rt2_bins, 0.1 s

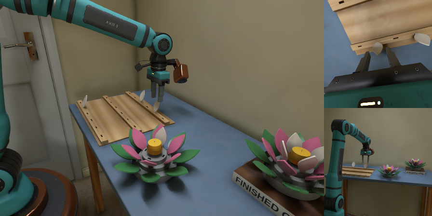R 671 -159 90, -4 0 -100, 8 100 0, 46. Camera 204 -792 406, 56 71 -42, 79 -61 2

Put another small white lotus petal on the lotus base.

0 128 128 121 128 128 128 148
